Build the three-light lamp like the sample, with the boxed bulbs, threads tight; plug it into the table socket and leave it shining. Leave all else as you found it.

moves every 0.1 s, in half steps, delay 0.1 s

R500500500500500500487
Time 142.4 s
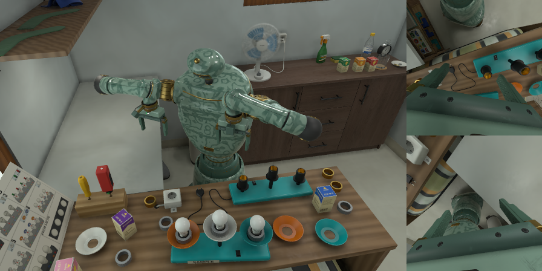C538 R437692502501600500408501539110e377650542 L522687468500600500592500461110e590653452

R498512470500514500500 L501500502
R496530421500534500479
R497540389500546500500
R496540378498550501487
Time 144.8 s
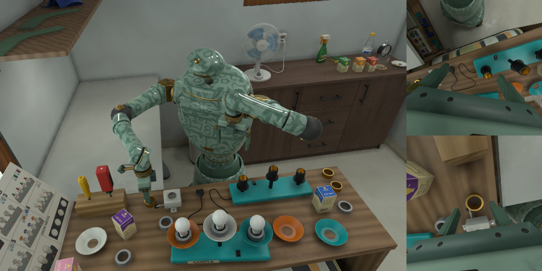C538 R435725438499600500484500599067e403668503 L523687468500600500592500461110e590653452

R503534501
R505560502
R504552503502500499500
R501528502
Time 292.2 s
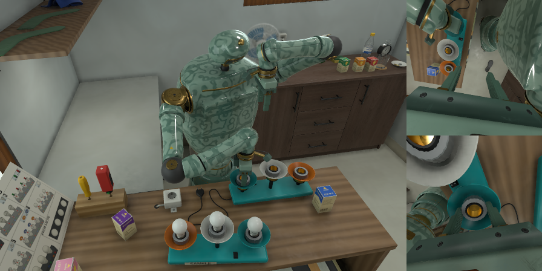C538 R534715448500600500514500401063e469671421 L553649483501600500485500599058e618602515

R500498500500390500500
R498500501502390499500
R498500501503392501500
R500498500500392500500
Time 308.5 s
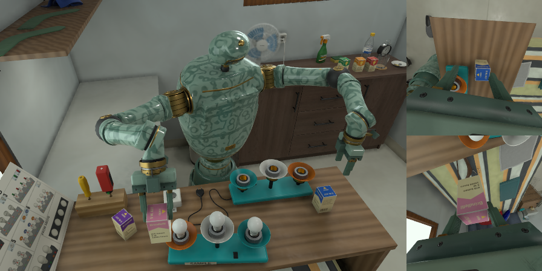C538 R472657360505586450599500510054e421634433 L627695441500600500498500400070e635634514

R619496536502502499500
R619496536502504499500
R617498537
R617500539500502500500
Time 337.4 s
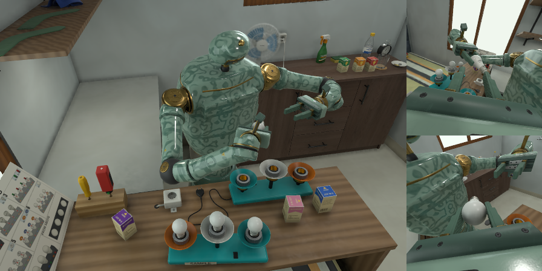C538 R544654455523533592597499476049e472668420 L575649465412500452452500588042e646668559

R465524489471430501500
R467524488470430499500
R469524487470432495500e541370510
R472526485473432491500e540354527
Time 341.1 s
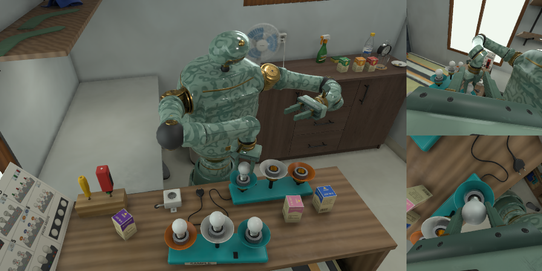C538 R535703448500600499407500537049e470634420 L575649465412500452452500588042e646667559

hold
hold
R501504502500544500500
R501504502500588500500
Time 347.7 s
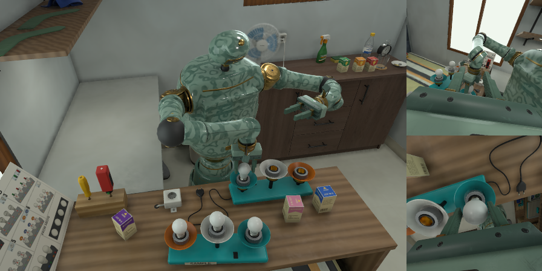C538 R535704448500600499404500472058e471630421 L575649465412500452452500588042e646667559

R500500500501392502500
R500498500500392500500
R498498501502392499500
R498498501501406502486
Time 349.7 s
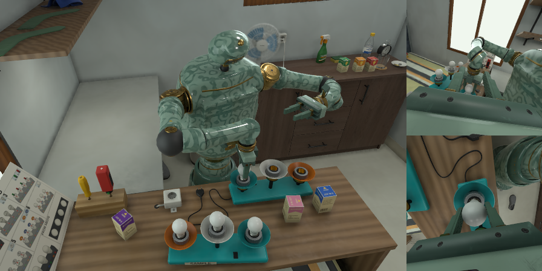C538 R534704448499600500505500600048e469640419 L575649465412500452452500588042e646667559

R508498503497610499500
R508498503499610498500e501534497
R508498503499610498500
R508498503497610499500
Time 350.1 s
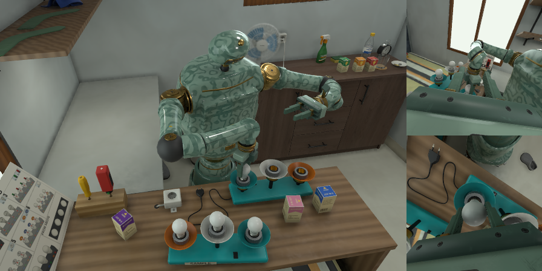C538 R534704448499600501576500565048e469647418 L575649465412500452452500588042e646667559

R507498501497610499500
R507498501497612499500
R507498501497612499500
R507498501497610499500
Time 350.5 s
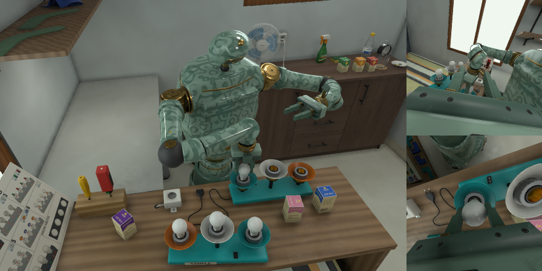C538 R534705448499600501599501488048e469653418 L575649465412500452452500588042e646667559

R507498501499610498500
R507498501499612498500
R505498502499612498500
R505498502498610496500
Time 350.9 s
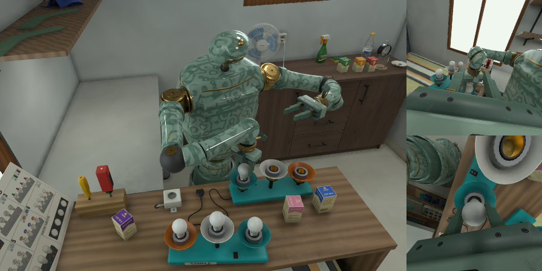C538 R535705448499600501559501419048e470659419 L575649465412500452452500588042e646667559

R505498502498610496500
R505498502498604496500
R506498504499566498500
hold
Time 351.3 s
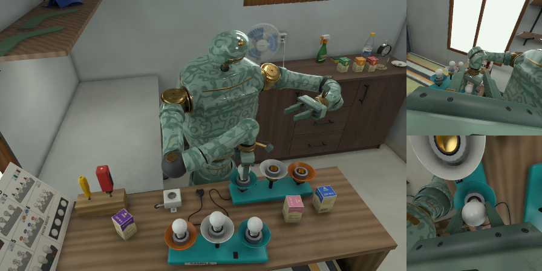C538 R535705448500600501495501400048e470665420 L575649465412500452452500588042e646667559

hold
hold
R501498502500500500500
hold
hold
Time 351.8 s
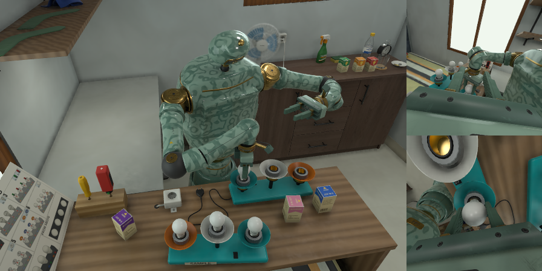C538 R535705448500600501494501400048e470666420 L575649465412500452452500588042e646667559

hold
R500498500500500500500
hold
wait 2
R502498504499458498510
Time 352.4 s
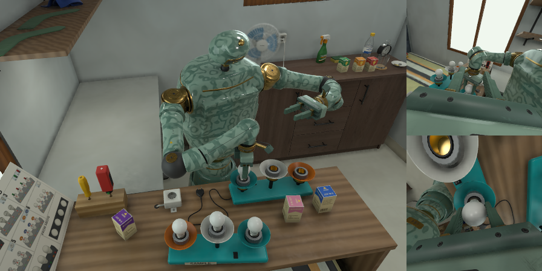C538 R535705448500600501495501400048e470666420 L575649465412500452452500588042e646667559

R505498504499412498500
R504498503500394500500
R500498500501392502500
R498498501500392500500
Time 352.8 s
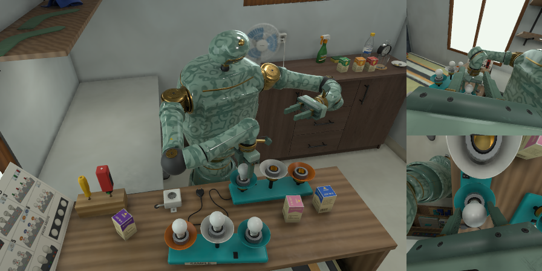C538 R535705448500600500563500422058e470659418 L575649465412500452452500588042e646667559

R498498501500392500500
R498500501500392500500
R498500501500392500500
R498498501500392500500
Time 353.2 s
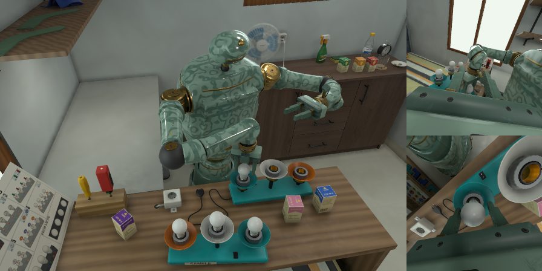C538 R535705448500600500600500493058e469652418 L575649465412500452452500588042e646667559

R498498501501392502500
R498498501501392502500
R500498500502392499500
R500500500502392499500
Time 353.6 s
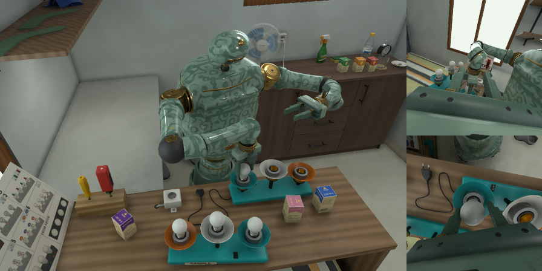C538 R535704448500600500573500569058e470645418 L575649465412500452452500588042e646667559

R497500499500392500500
R498498501500392500500
R498498501500392500500
R498498501501392502500
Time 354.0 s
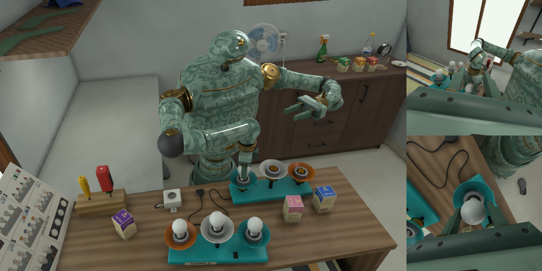C538 R535705448500600500499500600058e470640419 L575649465412500452452500588042e646667559

R500498500501392502500
R500500500502392499500
R498500501502392499500
R497498499500392500500
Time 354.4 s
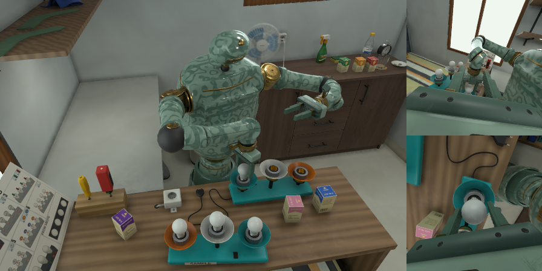C538 R535705448500600500426500567058e470635420 L575649465412500452452500588042e646667559

R500498500501392502500
R500500500501392502500
R498500501502392499500
R498498501502392499500
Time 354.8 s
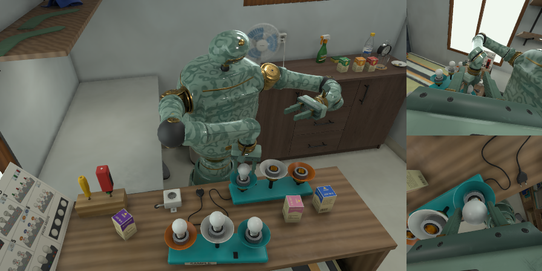C538 R535705448500600500400500492058e470631421 L575649465412500452452500588042e646667559

R498498501500392500500
R500500500500392500500
R501500502501392502500
R500498500501392502500
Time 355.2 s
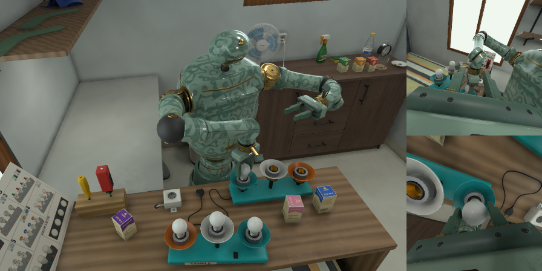C538 R535705448500600500438500421058e471627422 L575649465412500452452500588042e646667559

R498498501500406500486
R498500501500482500500
R500500500500564500500
R500498500500602500500
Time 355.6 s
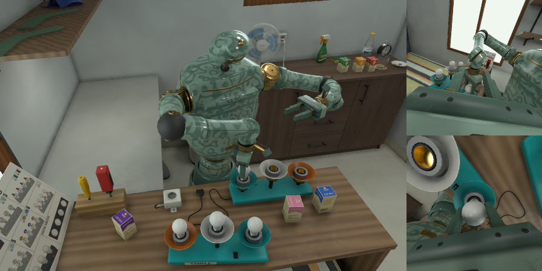C538 R535705448500600500451500413049e471627422 L575649465412500452452500588042e646667559

R500498500497610499500
R501498502497610499493
R501498502500608500504
R501498502500608500500
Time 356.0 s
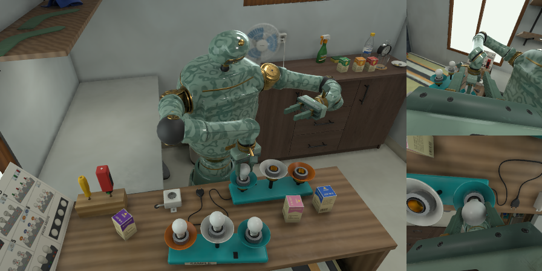C538 R535705448500600500403500477049e470630421 L575649465412500452452500588042e646667559

R501498502498608501500
R501498502498608501500
R501498502500608500500
R501498502499608498500
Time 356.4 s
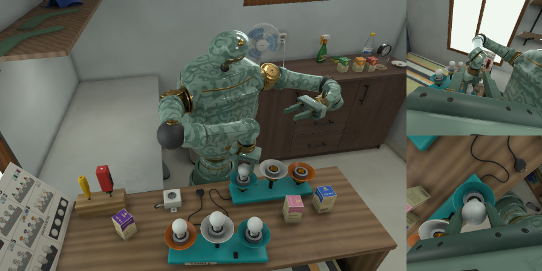C538 R535705448500600500417500555049e470634420 L575649465412500452452500588042e646667559

R501498502499608498500
R501498502499608498500
R503498501497608499500
R503498501497608499500
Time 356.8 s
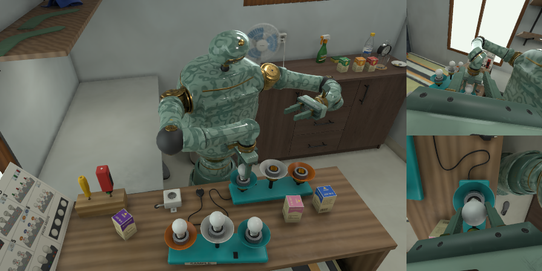C538 R534705448499600500484499599049e469639419 L575649465412500452452500588042e646667559

R503498501497608499500
R503496501497608499500
R503496501497608499500
R503496501497608499500
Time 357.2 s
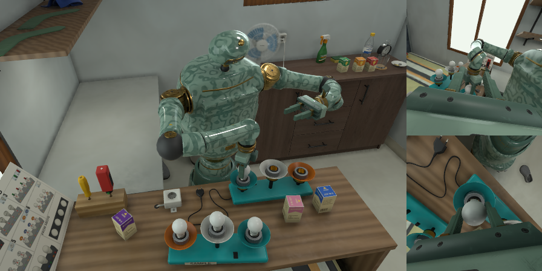C538 R534705448500600501561499579049e469644418 L575649465412500452452500588042e646667559

R503496501497608499500
R503496501498608501500
R503496501498608501500
R503496501498608501500
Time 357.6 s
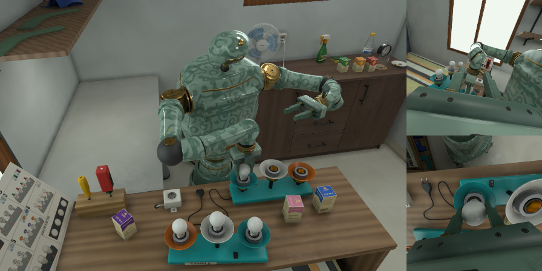C538 R534705448500600501600500509049e468650418 L575649465412500452452500588042e646667559

R503496501498606501500
R503496501498608501500
R503496501500608500500
R503496501500608500500
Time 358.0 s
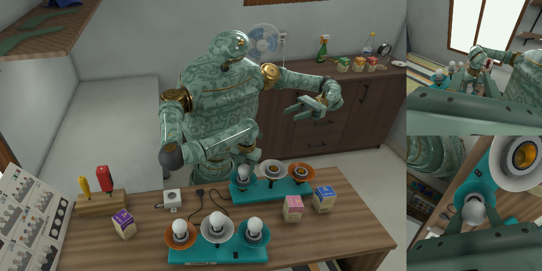C538 R535705448500600500575500434049e469657418 L575649465412500452452500588042e646667559

R503496501500608500500
R503494501499610498500
R501496502499606498500
R500496500500568500500
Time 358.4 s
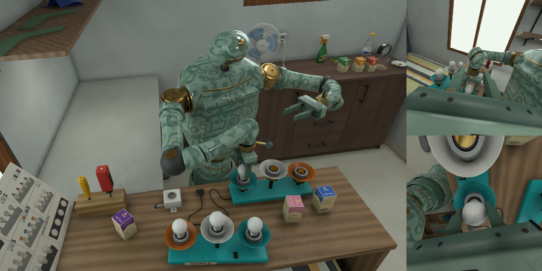C538 R535705448501600500507500400049e470663419 L576649465412500452452500588042e646667559

R498498501500526500500
R499498503
hold
R499498503500504500510
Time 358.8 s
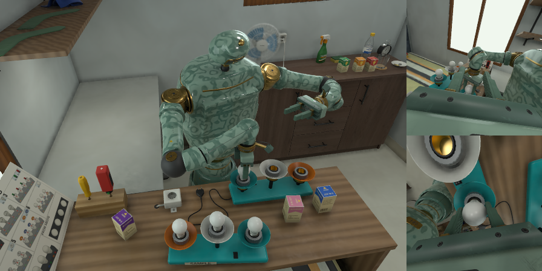C538 R535705448501600500497500400049e470664419 L575649465412500452452500588042e646667559

R499498503500504500509
hold
hold
R498492501 L505496504
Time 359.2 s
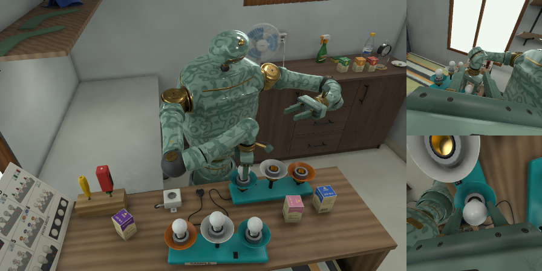C538 R535705448501600500495500400058e470664419 L575649465412500452452500588042e646667559

R498456501 L539478523
R502418499499496503504 L572462540
R517412489498476510500 L571464542
R535428476497452517505 L552472532
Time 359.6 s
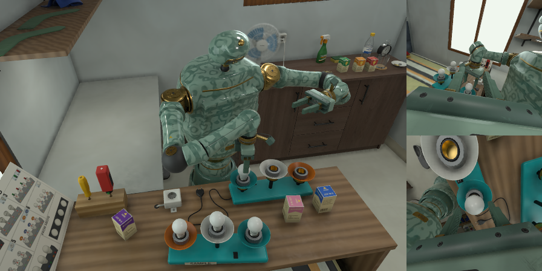C538 R536691447498600499503500400062e473653418 L587643472412501452452500588042e646661568

R554458461497440521500 L528484515
R568484452495436521504
R575502448490432521500
R575510448488432520504
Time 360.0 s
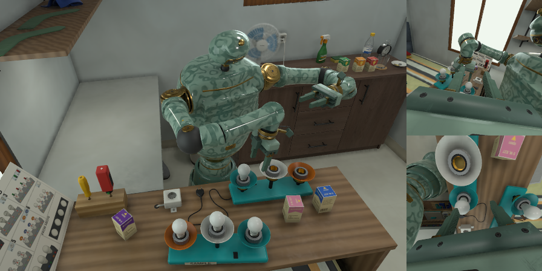C538 R550686438484598491549500413071e490637424 L591642474412501452452500588042e646660570

R576518446484432517500
R576526446482432514500
R576532446480432513500
R575540448478430509500
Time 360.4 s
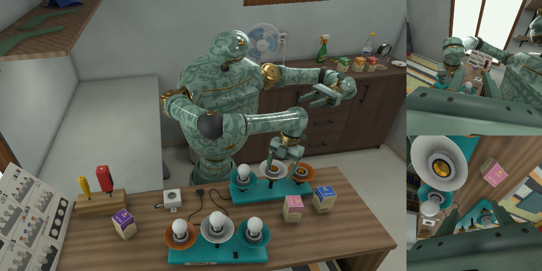C538 R567691426482594470585500448075e506633433 L591642474412501452452500588042e646660570

R569550456479430506500e535536516
R560560463479434504500
R539560476483450502500
R520550490488470499500
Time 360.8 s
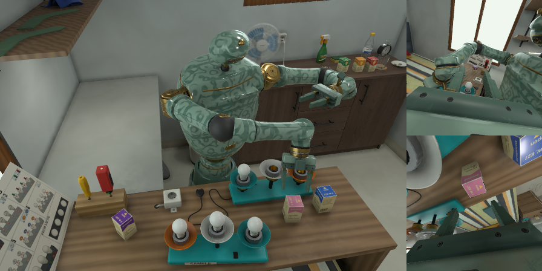C538 R580703418496587452600500491075e511640435 L591642474412501452452500588042e646660570

R506530499
R501510502499496498500
hold
R498500501
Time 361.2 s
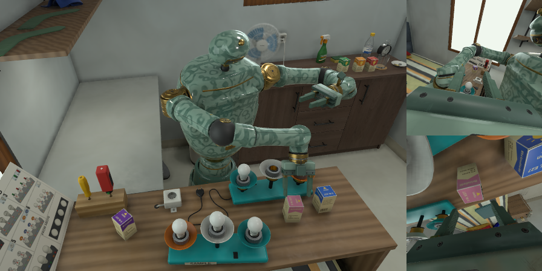C538 R581706418499586450600499497075e511643434 L591642474412501452452500588042e646660571

hold
hold
R498530501500498500493
R498560501501496502491
R500564500
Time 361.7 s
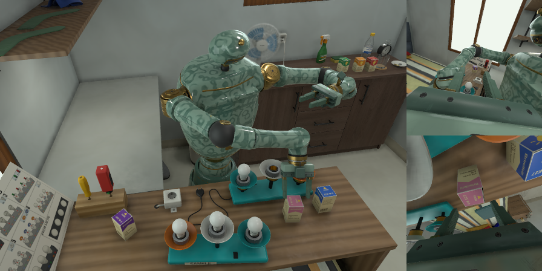C538 R580713418499587450600500499066e511647434 L591642474412501452452500588042e646660571

R501552502
R499532503
R498516501
R498506501
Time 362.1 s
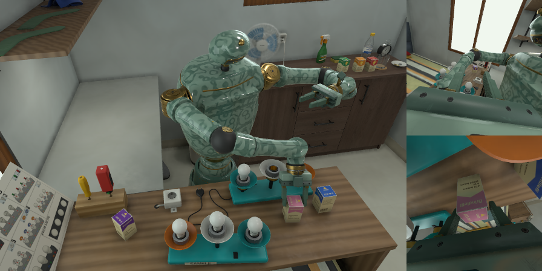C538 R580721418499587450600500499066e512652435 L591642474412501452452500588042e646660570

hold
hold
R500498500500500500487
hold
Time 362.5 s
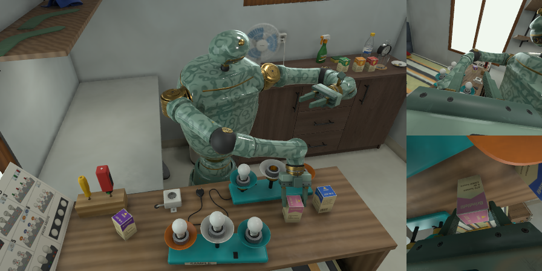C538 R580721418499587450600500499054e512652435 L591642474412500452452500588042e646660570

hold
hold
R499498503500500500497
hold
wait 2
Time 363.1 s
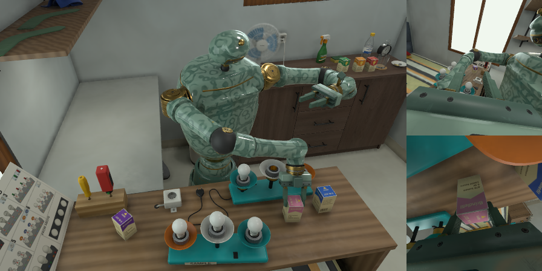C538 R580721418499587450600500499055e512652435 L591642474412500452452500588042e646660570

R500452500
R500406500
R497388499
R498388501
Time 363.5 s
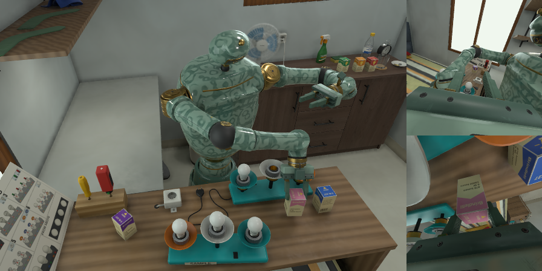C538 R580705418500587450600500499055e511642434 L591642474412500452452500588042e646660570

R500388500
R497390499
R482392496
R463396490500498500500
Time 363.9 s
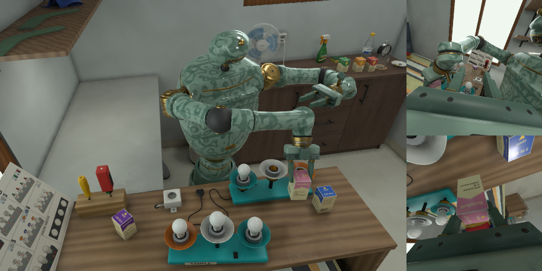C538 R579681417500587450600500499055e507627436 L591642474412500452452500588042e646660570

R431414479
R402436471500498500500
R387454468501498502500
R382464466501496502500e382480470
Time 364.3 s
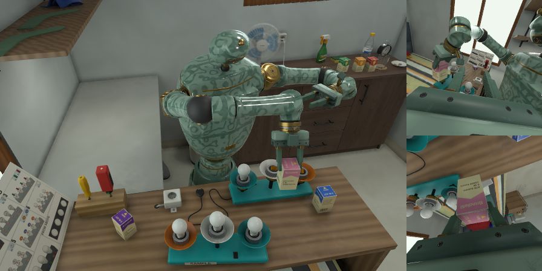C538 R560666412501587450600499502054e488616430 L591642474412500452452500588042e646660570

R380472467e378490477
R379478465500498500500e376498485
R378480463501498502500
R376484464501498502500
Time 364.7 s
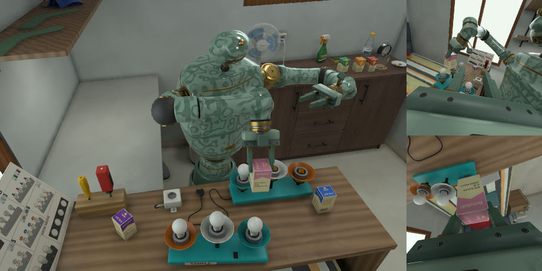C538 R534660403503586450600499505054e461615426 L591642474412500452452500588042e646660571

R377486466501498502500
R377490466501498502500
R376492464501496502500
R376494464
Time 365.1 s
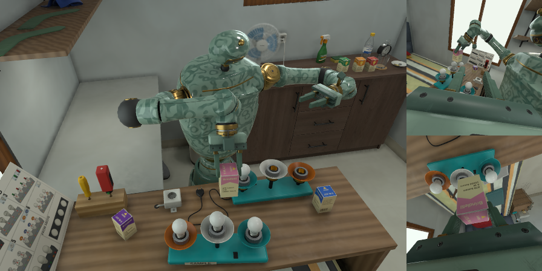C538 R508657396504587450600499507054e434619430 L591642474412500452452500588042e646660571

R378494463500498500500
R378496463500498500500
R375498462501498502500
R375502462501498502500
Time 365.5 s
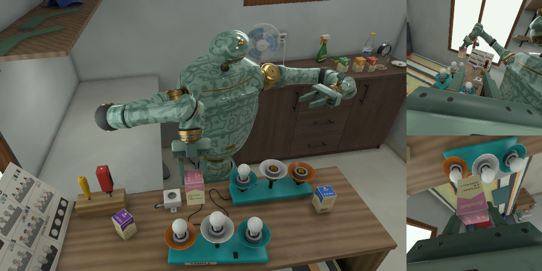C538 R481656387506587450600499510054e414629439 L591642474412500452452500588042e646660571

R376502464501496502500
R376502464
R378506463499498503500
R377508462498498501500
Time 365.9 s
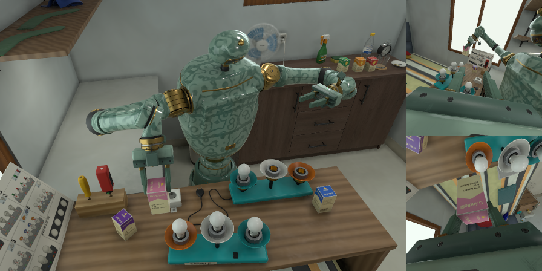C538 R455656379507587451599499513054e402640449 L591642474412500452452500588042e646660571

R375508462498498501500
R375510462499498503500
R375514462501498502500
R375516462501498502500
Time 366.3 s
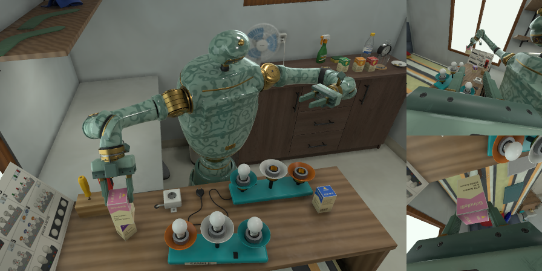C538 R429659371509587451599499515054e397647454 L591642474412500452452500588042e646660571

R375520462499498503500
R376524464499498503500
R376530464499498503500
R381536464499498503500
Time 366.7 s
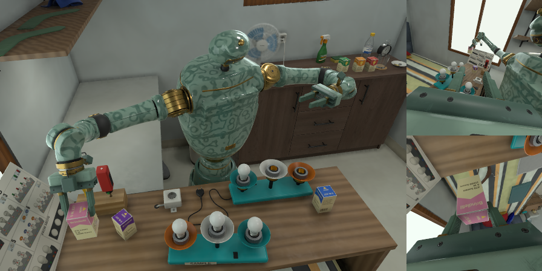C538 R402664363510587451598499518054e397648455 L591642474412500452452500588042e646660571

R390554469499498503500
R403572473499498503500
R437592483
R471606492
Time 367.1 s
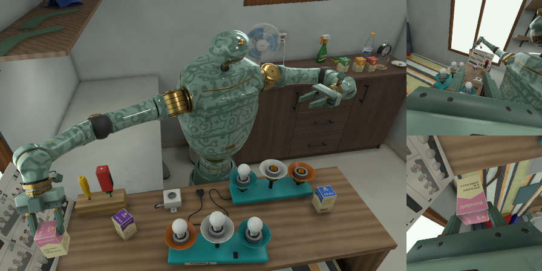C538 R384679357511587451598499520054e399647451 L591642474412501452452500588042e646660571

R488612499
R496614502500500500500
R497614504
R496610502
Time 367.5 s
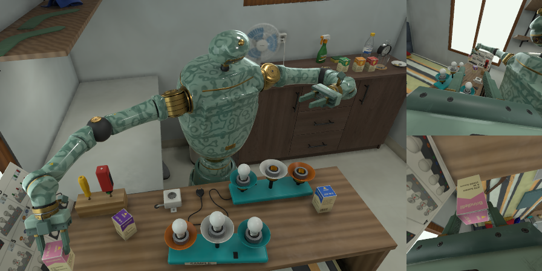C538 R382703357511587451598499520054e398651452 L591642474412501452452500588042e646660571

R498590501
R497568504
R497546504
R496530502
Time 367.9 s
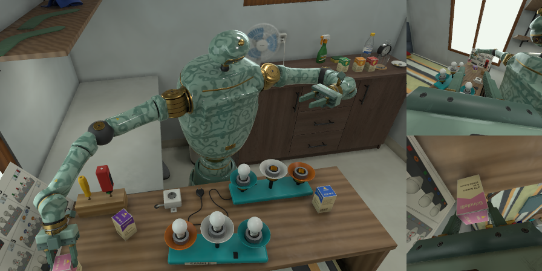C538 R382718357510587451598500520054e400653450 L591642474412501452452500588042e646660570

R498520501
R500512500
R499506503
R499502503
